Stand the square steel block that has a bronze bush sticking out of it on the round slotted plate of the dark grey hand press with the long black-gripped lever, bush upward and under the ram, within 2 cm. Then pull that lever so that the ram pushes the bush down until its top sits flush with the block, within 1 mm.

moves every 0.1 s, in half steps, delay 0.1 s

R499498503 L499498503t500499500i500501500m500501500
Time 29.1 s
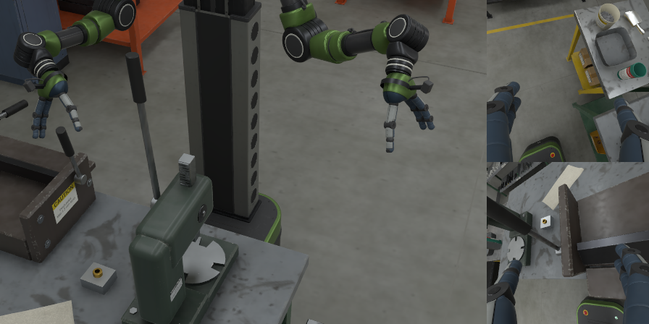C540 R375770598511576436416541534126t500425646i512574647m488574647e399744713 L595746559526589462427492432126t500575645i512426647m488426647e540734651

L491500504500502500500t500491500i500509500m500509500
L479504503497504499500t500488500i500512500m500512500
L456512506495508498500t500489500i500511500m500511500
L429522506492512497500t500489500i500511500m500511500
L403532508490518498500t500498500i500502500m500502500
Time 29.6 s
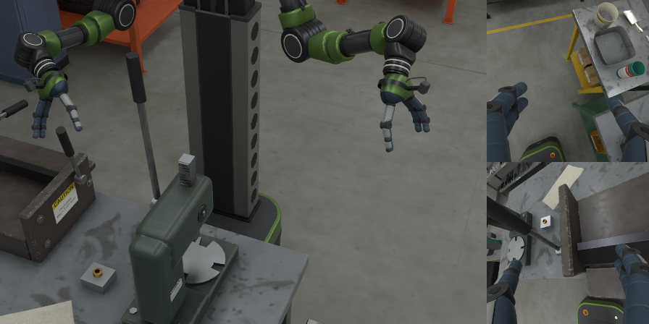C540 R375770598511576436416541534126t500425646i512574647m488574647e399744713 L592747559525588460426491433110t500564646i512437647m488437647e539735652

L382538509489522496500t500489501i500508501m500508501
L367544510487526495500t500496500i500504500m500504500
L360548511487526495500
L358548510485526496500t500498500i500502500m500502500
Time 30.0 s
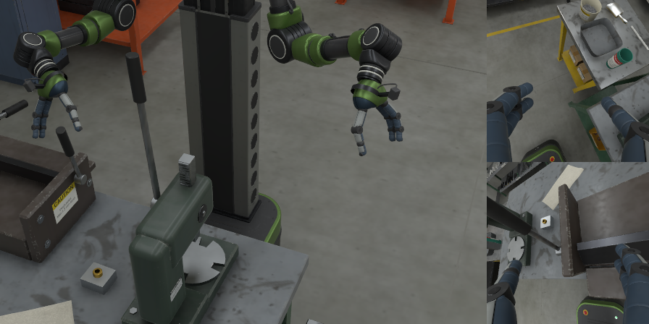C540 R375770598511576436416541534126t500425646i512574647m488574647e399744713 L575753560522585453419489442093t500555646i512445647m488445647e529741660

L358548510485528496500t500486500i500510500m500510500
L358548510485528496500t500495500i500503500m500503500
L360548509487528495500t500489500i500509500m500509500
L360548509487528497500t500508499i500495499m500495499
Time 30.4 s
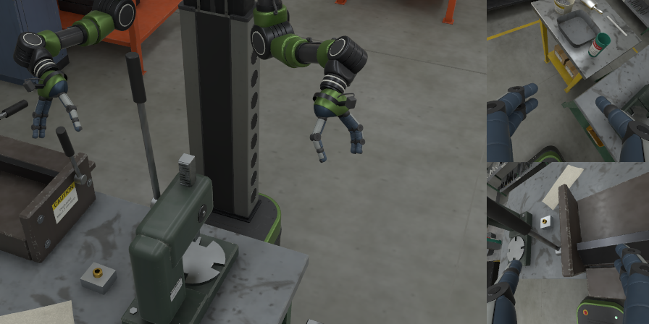C540 R375770598511576436416541534126t500425646i512574647m488574647e399744713 L552761561517581443411488456078t500547646i512451647m488451647e517745672

L360548509486528498500
L358550510486528498500
L359550512485528496500
L360550511485528496500t500502500
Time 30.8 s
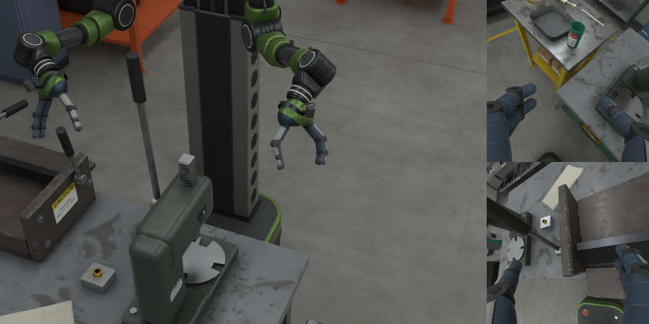C540 R375770598511576436416541534126t500425646i512574647m488574647e399744713 L529769562509576435405487471089t500553646i512448646m488448646e511746682

L360548511485528496500
L361550508485526496500
L360550509486528498500
L360550509486528498500
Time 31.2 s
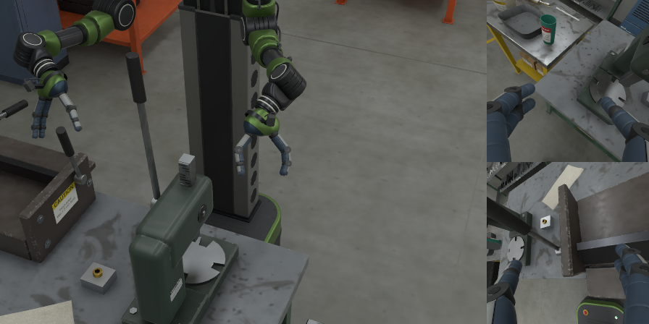C540 R375770598511576436416541534126t500425646i512574647m488574647e399744713 L506777563501570429402488487091t500555646i512447646m488447646e509745690

L361548508485528496500
L360548506487528495500
L360550506487528495500
L363548498487528497500
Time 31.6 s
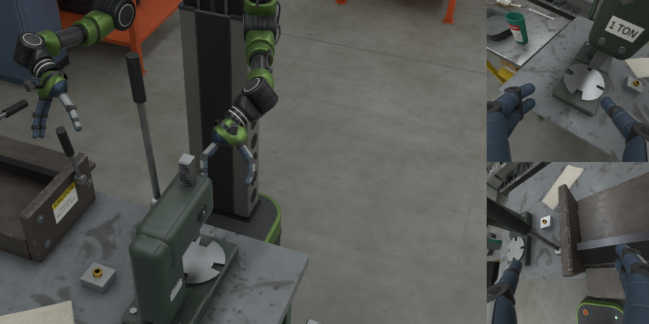C540 R375770598511576436416541534126t500425646i512574647m488574647e399744713 L484785564492565424401490502092t500555646i512447646m488447646e510745692

L366548486486528498500
L372546467486528498500
L378544447485528496500
L383542430487528495500
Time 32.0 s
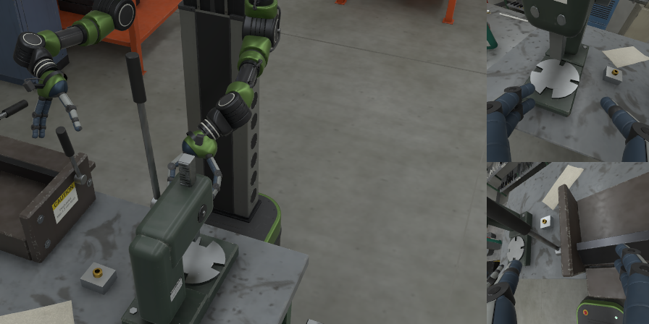C540 R375770598511576436416541534126t500425646i512574647m488574647e399744713 L461793562481559421402493518092t500555646i512447646m488447646e510746685

L387540420487528495500
L395538418487526497500
L405534424487524497500
L423526440490520498500
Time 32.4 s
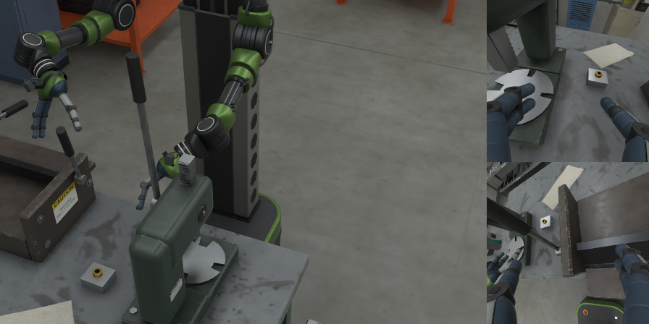C540 R375770598511576436416541534126t500425646i512574647m488574647e399744713 L443800550471553421406497533092t500555646i512447646m488447646e503744666

L445518456495516498500
L467510474497510499500
L485502487
hold
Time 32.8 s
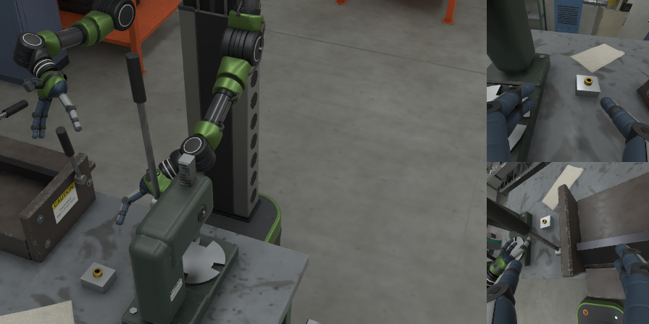C540 R375770598511576436416541534126t500425646i512574647m488574647e399744713 L432804541464550421409500542092t500555646i512447646m488447646e497739651

hold
hold
hold
hold
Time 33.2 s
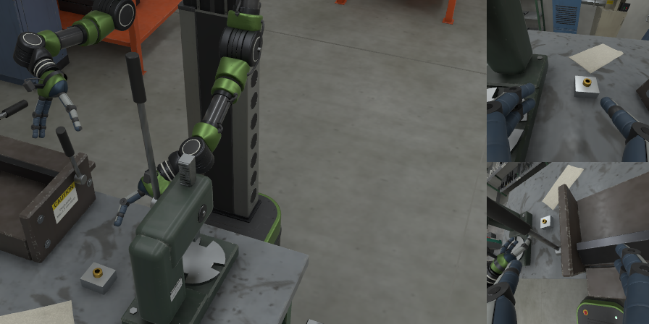C540 R375770598511576436416541534126t500425646i512574647m488574647e399744713 L431804541463550422409500542092t500555646i512447646m488447646e496738650

hold
hold
L502496504
hold
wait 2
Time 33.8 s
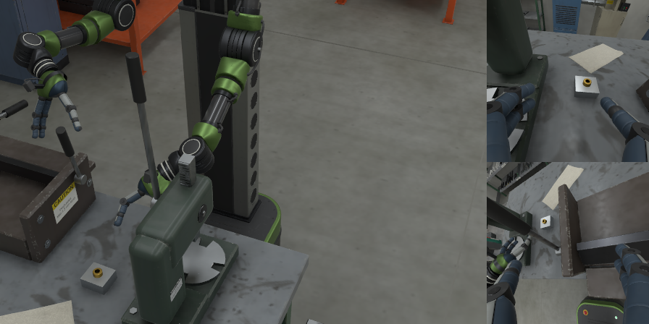C540 R375770598511576436416541534126t500425646i512574647m488574647e399744713 L431804541463550422409500542092t500555646i512447646m488447646e496738650

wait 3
Re498510496 Le501512502
Re497516495 Le504520507
Re497524495 Le504530512
R501496502e496528493 L501496502e504534512
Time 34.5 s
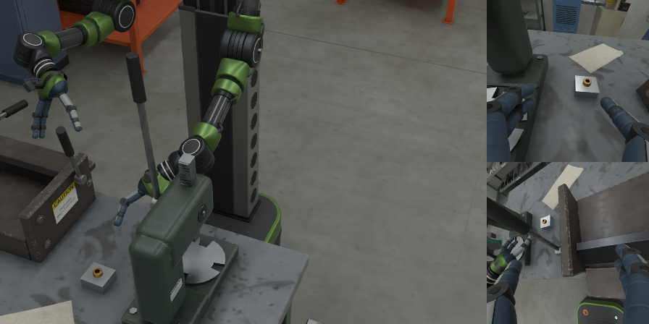C540 R375770598511576436416541534126t500425646i512574647m488574647e399745713 L431804541463550422409500542092t500555646i512447646m488447646e496739650

Re496532493 Le504540513
Re496538491 Le505546515
Re493542490 L501496502e505550515
Re492546488 Le504554513
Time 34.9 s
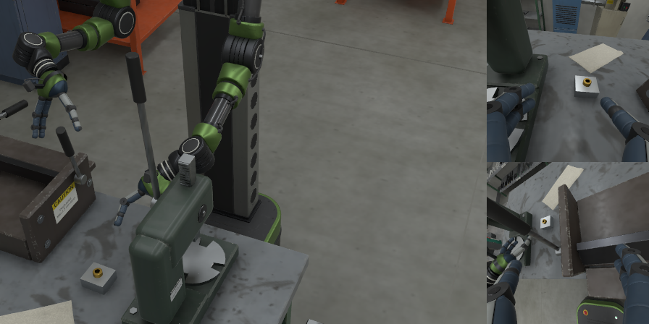C540 R375770598511576436416541534126t500425646i512574647m488574647e399750712 L431804541463550422409500542092t500555646i512447646m488447646e497746653

Re491548487 Le504558513
Re490552485 Le504560512
Re489552483 Le504560512
Re489552483 Le504560509
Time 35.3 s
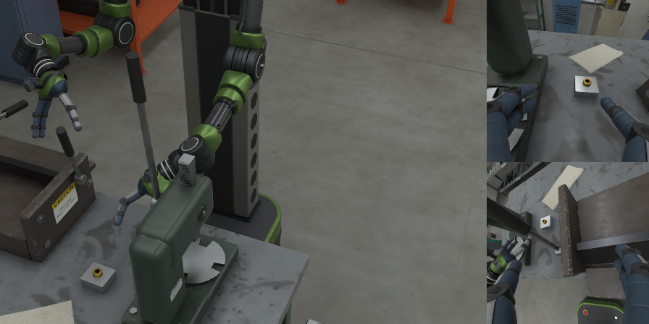C540 R375770598511576436416541534126t500425646i512574647m488574647e398758711 L431803541463550422409500542092t500555646i512447646m488447646e499755656

Re488552481 Le504558507
Re488550481 Le503558505
Re488550479 Le502556504
Re488548479 Le501556502
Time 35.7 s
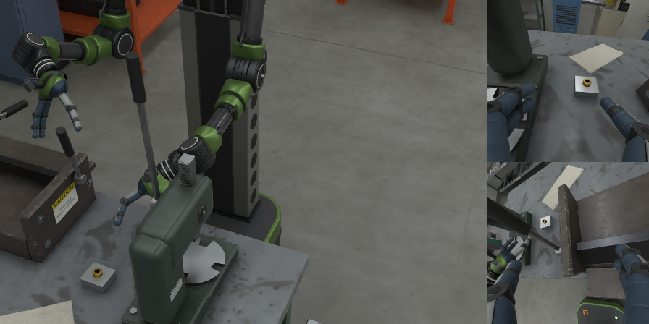C540 R375770598511576436416541534126t500425646i512574647m488574647e396767708 L431803541463550422409500542092t500555646i512447646m488447646e499765657

Re487548478 Le500556500
Re486548476 Le499556498
Re486548476 Le499556498
Re485546474 Le498554496
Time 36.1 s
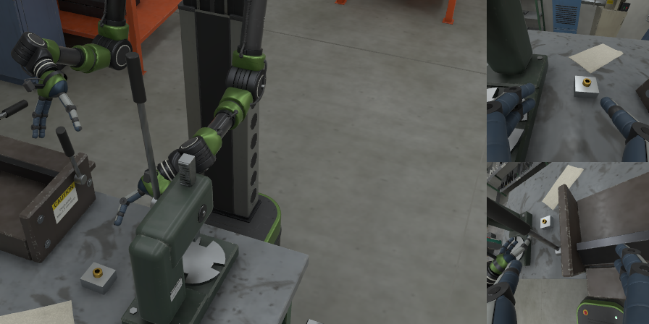C540 R375770598511576436416541534126t500425646i512574647m488574647e395774705 L431803541463550422409500542092t500555646i512447646m488447646e499774658

Re487542478 Le498548496
Re488534479 L501500502e497540495
Re489528483 Le497532495
Re491522487 Le498526496
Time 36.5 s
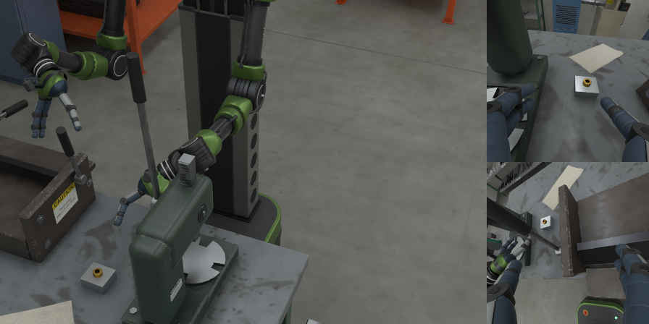C540 R375770598511576436416541534126t500425646i512574647m488574647e392781702 L431804541463550422409500542092t500555646i512447646m488447646e499782658

R501500502
Re496512491 Le498514496
hold
hold
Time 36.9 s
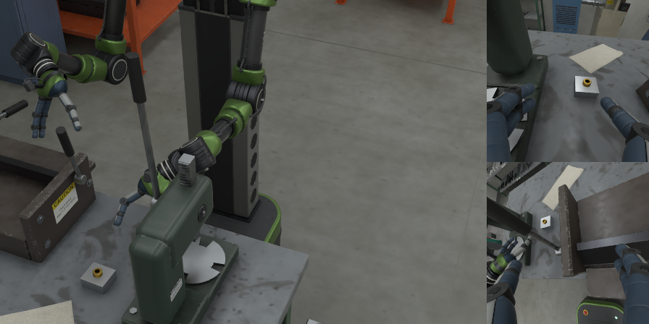C540 R375770598511576436416541534126t500425646i512574647m488574647e391784700 L431803541463550422409500542092t500555646i512447646m488447646e499785657

hold
hold
L489508496
L473518491
L445532478
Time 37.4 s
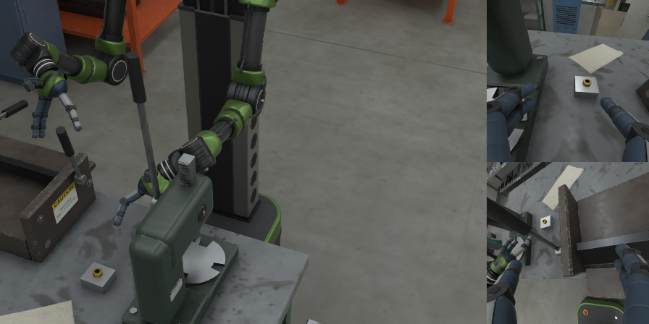C540 R375770598511576436416541534126t500425646i512574647m488574647e391785700 L431804541463550422409500542092t500555646i512447646m488447646e499786657

L422544469t500496500i500503500m500503500
R501500502 L409556460t500494501i500505501m500505501
L411564455500498500500t500497500i500503500m500503500
L428570449t500494500i500506500m500506500
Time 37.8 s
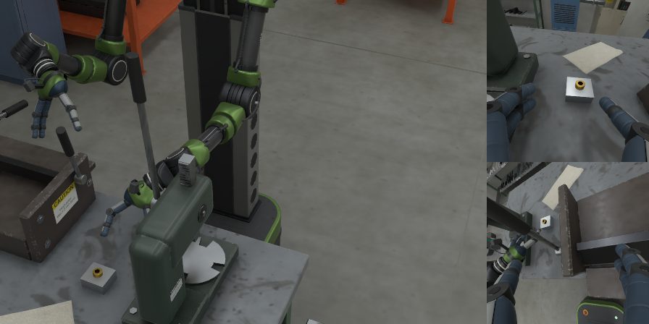C540 R375770598511576436416541534126t500425646i512574647m488574647e391785700 L420810536463550422409500542087t500552646i512449646m488449646e494783651

L445572447t500501500i500499500m500499500
L464566449t500501500
L477554458
L488538470i500499500m500499500
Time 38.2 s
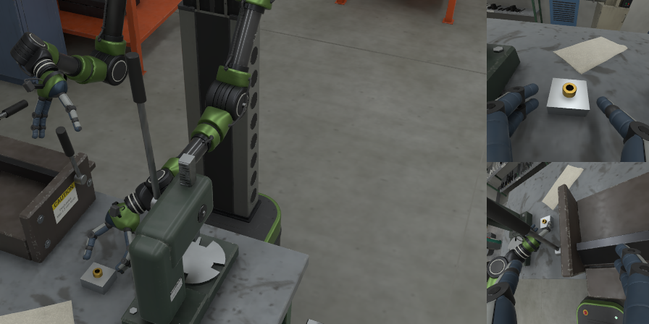C540 R375770598511576436416541534126t500425646i512574647m488574647e391785700 L409822528464550421409500542083t500550646i512451647m488451647e486775639

L494522483
L498510492
hold
hold
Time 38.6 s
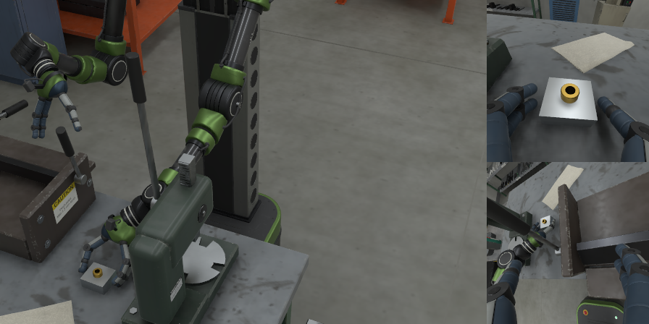C540 R375770598511576436416541534126t500425646i512574647m488574647e391785700 L407827523464550421409500542084t500551646i512450647m488450647e482770632

hold
hold
L502498504t500493500i500508500m500508500
Lt500489500i500512500m500512500
Lt500489500i500512500m500512500
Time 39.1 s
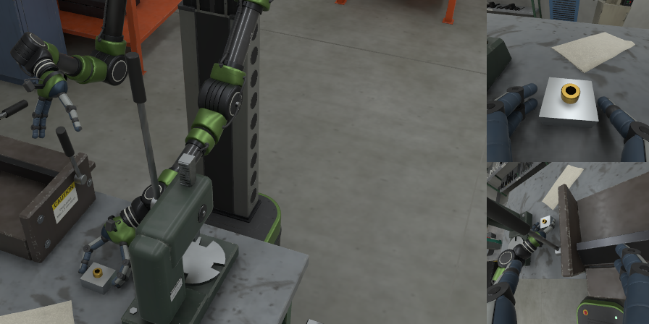C540 R375770598511576436416541534126t500425646i512574647m488574647e391785700 L407827523464550421409500542082t500550646i512451647m488451647e482769632

Lt500489500i500512500m500512500
Lt500499500i500501500m500501500
Lt500491498i500505499m500505499
Lt500481496i500512498m500512498
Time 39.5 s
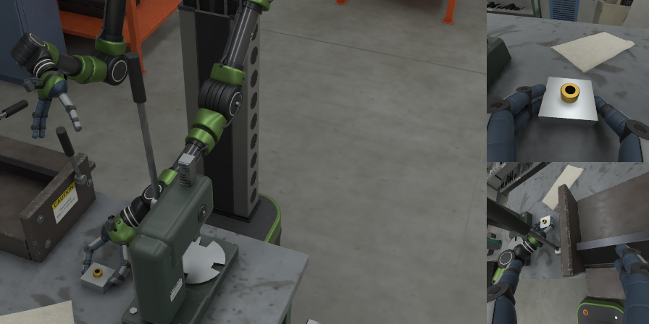C540 R375770598511576436416541534126t500425646i512574647m488574647e391785700 L407827523464550421409500542063t500541646i512462647m488462647e482769632

Lt500474494i500518497m500518497
L503494501t500477495
L504488503t500474494i500522496m500522496
L510474506
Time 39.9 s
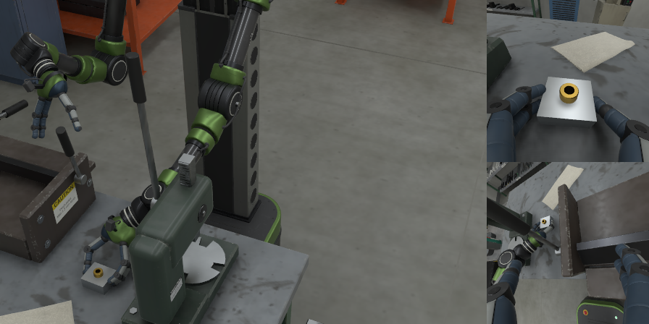C540 R375770598511576436416541534126t500425646i512574647m488574647e391785700 L407827523464550421409500542060t500539645i512462647m488461647e482770632

L517454512
L533434522
L552420532
L572418542
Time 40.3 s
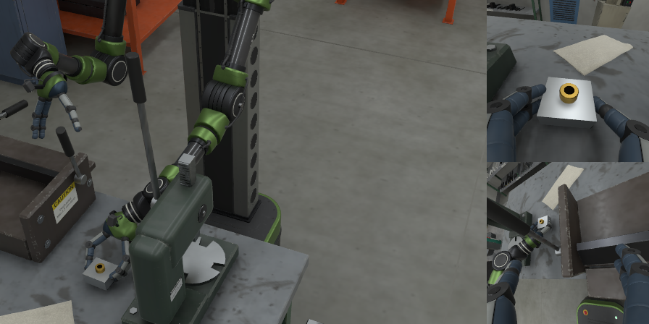C540 R375770598511576436416541534126t500425646i512574647m488574647e391785700 L409822524464550421409500542060t500539645i512462647m488462647e485773636

L589426550
L603446556498498501500
L616466559
L625482563
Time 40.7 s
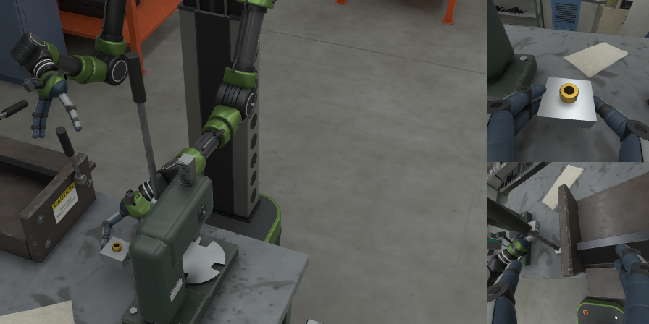C540 R375770598511576436416541534126t500425646i512574647m488574647e391785700 L422811531464550421409500541060t500539645i512462647m488462647e493782647

L630490565500498500500
L630496561
L626500552500498500500
L618502531498498501500
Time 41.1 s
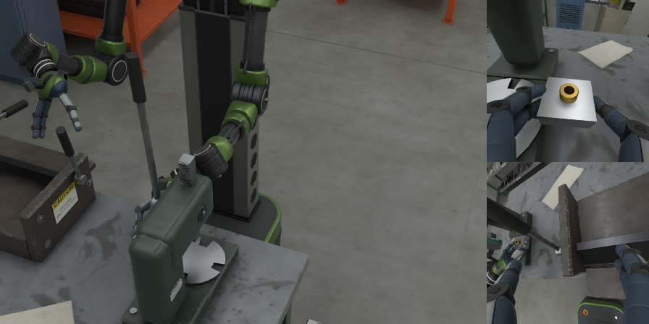C540 R375770598511576436416541534126t500425646i512574647m488574647e391785700 L442809541465550421409500541060t500539645i512462647m488462647e503787661

L609506504
L595506480498498501500
L579508461
L559506457499498498500
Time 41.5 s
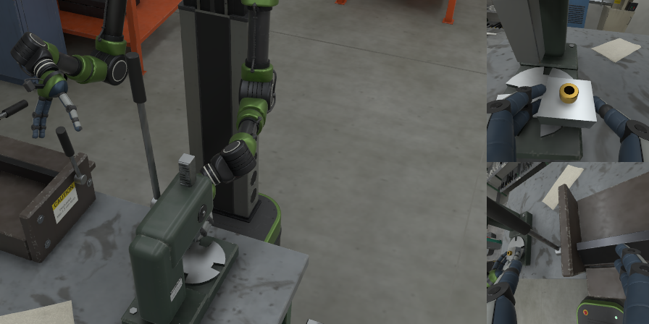C540 R375770598511576436416541534126t500425646i512574647m488574647e391785700 L460810543465550421408500540060t500539645i512462647m488462647e508789666

L542504464
L526500476
L513498489500498500500
hold
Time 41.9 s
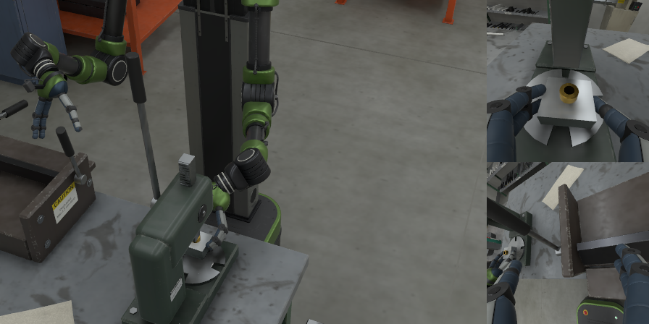C540 R375770598511576436416541534126t500425646i512574647m488574647e391785700 L468811537466550420408500539060t500539645i512462647m488462647e509788661

hold
L502496504
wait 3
L499498498
L496500493
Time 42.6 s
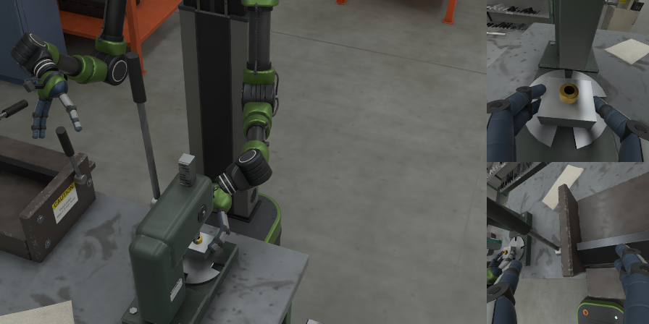C540 R375770598511576436416541534126t500425646i512574647m488574647e391785700 L469811536467550420408500539060t500539645i512462647m488462647e509788660

L492506484
L489510477
L489512477
L492510479
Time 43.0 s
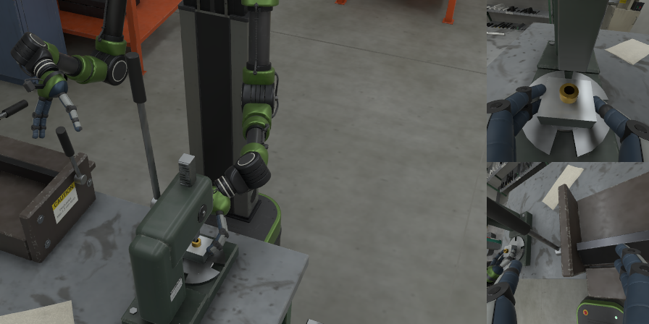C540 R375770598511576436416541534126t500425646i512574647m488574647e391785700 L468813534467550420408500539060t500539645i512462647m488462647e508787658

L496508488
L497506495t500480496i500517497m500517497
Lt500493499i500506499m500506499
L499500503t500501500i500499500m500499500
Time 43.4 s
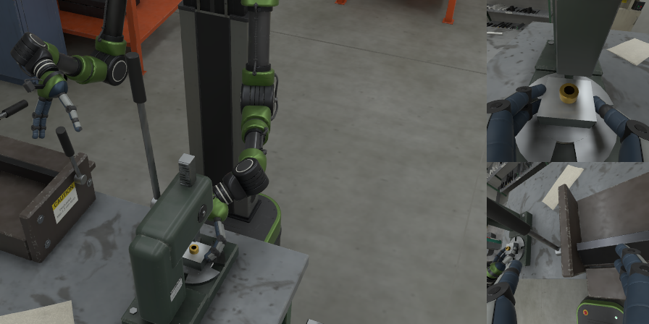C540 R375770598511576436416541534126t500425646i512574647m488574647e391785700 L467815531467550420408500539060t500539645i512462647m488462647e508786655

Lt500502500i500498500m500498500
Lt500503500i500497500m500497500
Lt500504500i500496500m500496500
Lt500508500i500492500m500492500
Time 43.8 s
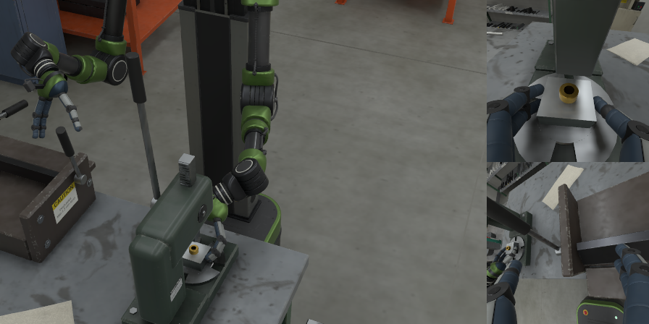C540 R375770598511576436416541534126t500425646i512574647m488574647e391785700 L467815531467550420408500539066t500542645i512459647m488459647e508786655

Lm500494500
Li500496500
hold
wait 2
L504494512t500503500i500497500m500496500
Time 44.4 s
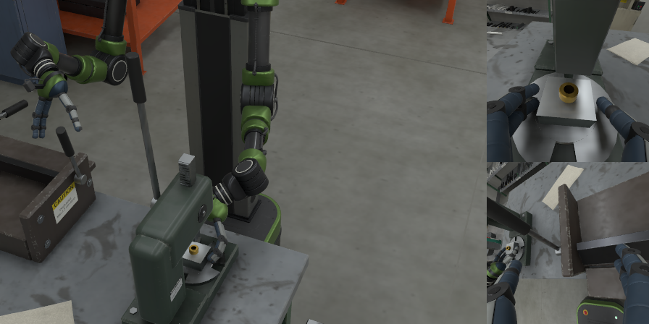C540 R375770598511576436416541534126t500425646i512574647m488574647e391785700 L467815531467550420408500539080t500549645i512452647m488453647e508786655

L509488522
L517476543i500497500m500497500
L525464559t500494501i500505500m500505500
L532446578498502501500t500487501i500512500m500512500
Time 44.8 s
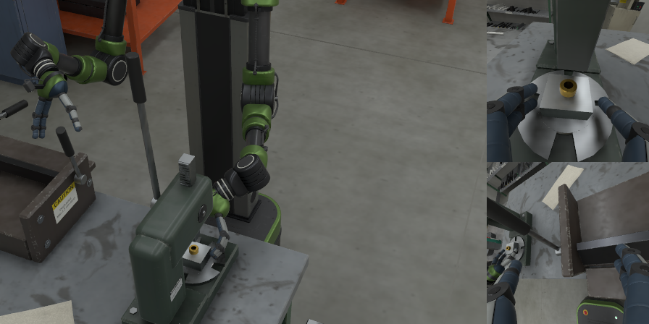C540 R375770598511576436416541534126t500425646i512574647m488574647e391785700 L468813535467550420408500539085t500552645i512450647m488449647e508787658

L533428586497504499500t500487500m500512500
L533410589496508500500t500494500i500506500m500506500
L528398584494510501500t500494499i500505500m500506500
L521386574492512502500t500497500m500503500
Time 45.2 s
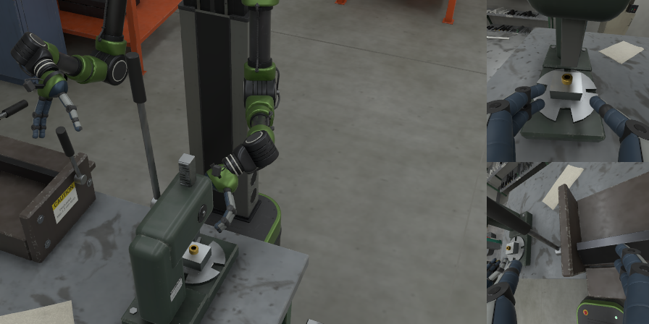C540 R375770598511576436416541534126t500425646i512574647m488574647e391785700 L474802548465549420409501541062t500540646i512460647m488460647e510789669

L514376560490512503500t500493499i500505499m500505499
L502368541489514501500t500484497i500513498m500512498
L492364524489514501500t500496500i500503500m500503500
L480362505491516500500t500504501i500499501m500499501
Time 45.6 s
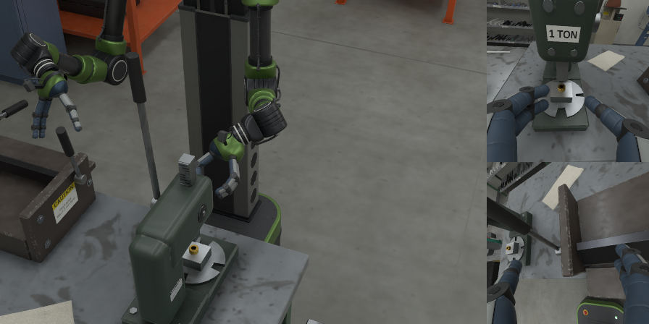C540 R375770598511576436416541534126t500425646i512574647m488574647e391785700 L475782557459545420412502547043t500529644i512469646m488468646e510790674

L472360494491516500500i500495501
L469358486491516500500
L467358483490514503500
L469358482490514503500
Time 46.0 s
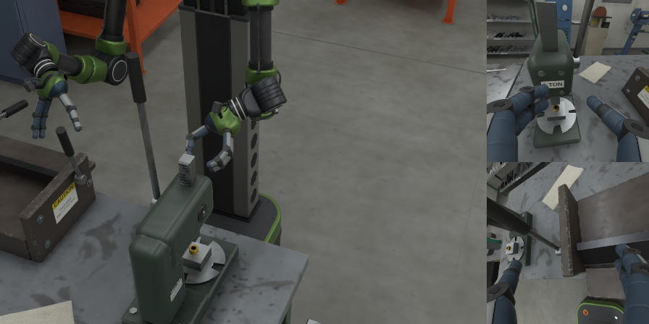C540 R375770598511576436416541534126t500425646i512574647m488574647e391785700 L471760556452541422416505554053t500535646i512466647m488465647e511788662

L467358483490514503500
L467356483489514501500
L467356483489514501500
L467356483489514501500
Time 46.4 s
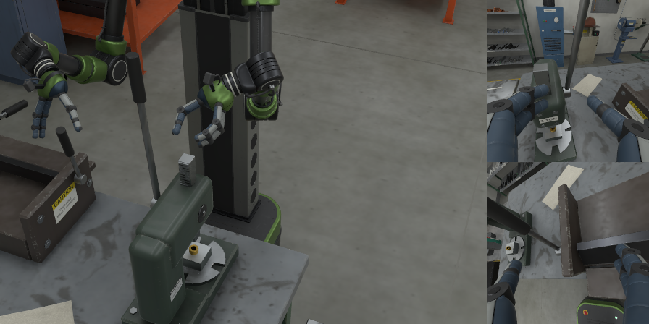C540 R375770598511576436416541534126t500425646i512574647m488574647e391785700 L465737553446536424420507560053t500536646i512465647m488465647e510782644

L467358483489514501500
L467358483489514501500
L467358483489514501500
L465364479492514502500
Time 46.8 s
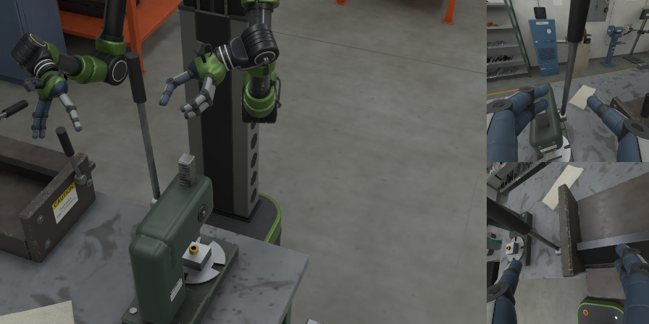C540 R375770598511576436416541534126t500425646i512574647m488574647e391785700 L460714549440532426425510565053t500536646i512465647m488465647e508770626

L462374477492516502500
L456398470494516501500
L450422462496516500500
L443450452497516499500
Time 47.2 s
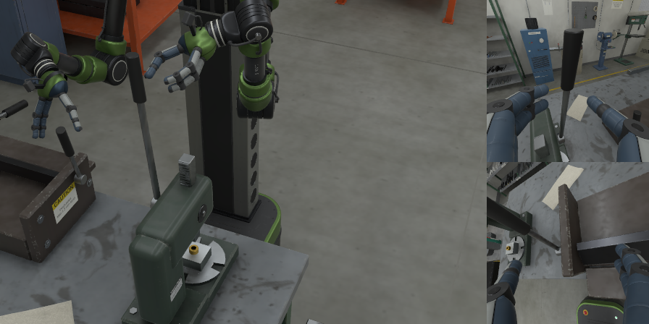C540 R375770598511576436416541534126t500425646i512574647m488574647e391785700 L453695545434529431431513571053t500536646i512465647m488465647e506755611

L438470446497516499500
L439486448499516498500
L446492453499514498500t500496500i500504500m500504500
L458496465500510500500t500488500i500512500m500512500
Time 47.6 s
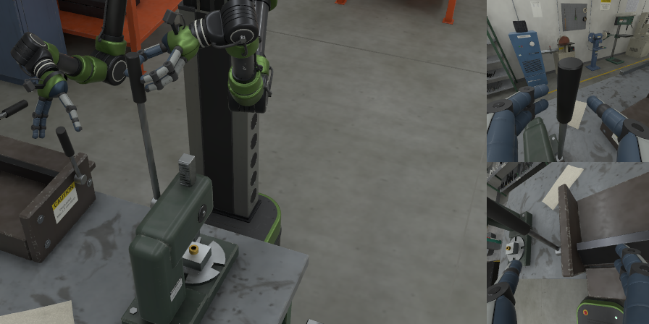C540 R375770598511576436416541534126t500425646i512574647m488574647e391785700 L443690536428529437438514577053t500536646i512465647m488465647e501745604

L471496477500506500500t500488500i500512500m500512500
L483498488500504500500t500488500i500512500m500512500
Lt500494498i500505499m500505499
Lt500497500i500503500m500503500
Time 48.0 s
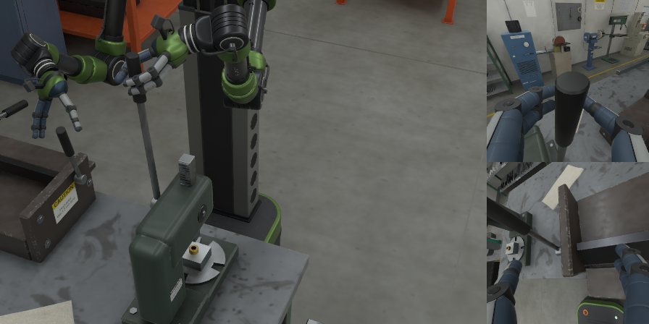C540 R375770598511576436416541534126t500425646i512574647m488574647e391785700 L439690532426529440441514580028t500523646i512478647m488478647e498741602

Lt500495499i500504499m500504499
Lt500489497i500509498m500509498
Lt500499500i500501500m500501500
L502498504t500493497i500506498m500507498
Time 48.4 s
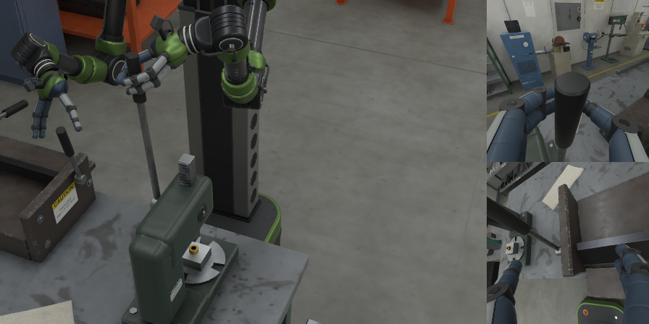C540 R375770598511576436416541534126t500425646i512574647m488574647e391785700 L438690532425529440441514580014t500515644i512484645m488484646e498741602

Lt500504502i500499501m500499501
Lt500497499i500503499m500503499
Lt500492497i500506498m500506498
Lt500503501i500498501m500498501
hold
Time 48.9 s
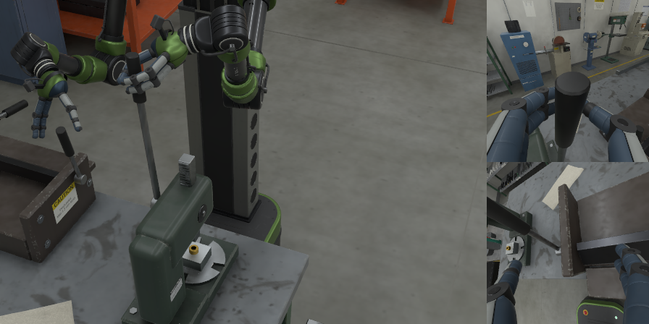C540 R375770598511576436416541534126t500425646i512574647m488574647e391785700 L438690532425529440441514580009t500513643i512486645m488487645e498741602

hold
Lt500503502i500498501
Lt500501501
L500498504
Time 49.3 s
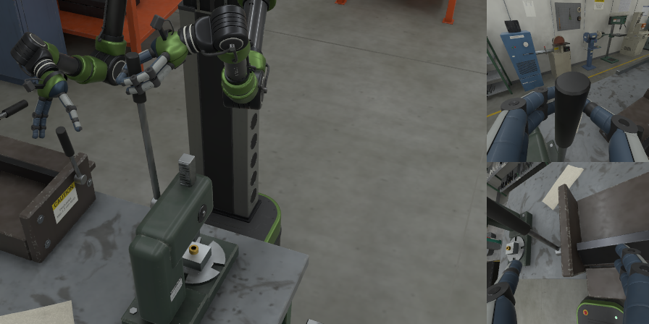C540 R375770598511576436416541534126t500425646i512574647m488574647e391785700 L438690532425529440441514580018t500518646i512483646m488484646e498741602

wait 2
L505500515495500503500t500495500i500505500m500505500
L510502529491502504500
L522506554481502507500t500495500i500505500m500505500
L533510580471504510500t500495500i500505500m500505500
